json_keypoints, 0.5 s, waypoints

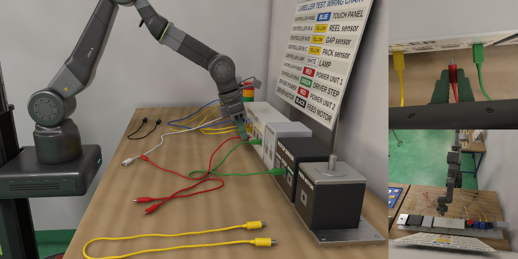R 671 -88 923, 33 0 -94, -1 -100 0, 11. Base. Camera 455 -1025 1242, 6 95 -30, 100 -7 -1
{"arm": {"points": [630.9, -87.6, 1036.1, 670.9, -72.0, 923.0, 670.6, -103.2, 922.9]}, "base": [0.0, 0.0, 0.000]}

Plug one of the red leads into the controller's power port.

{"arm": {"points": [635.8, -87.9, 1034.6, 675.8, -77.9, 921.5, 675.7, -98.0, 921.4]}}
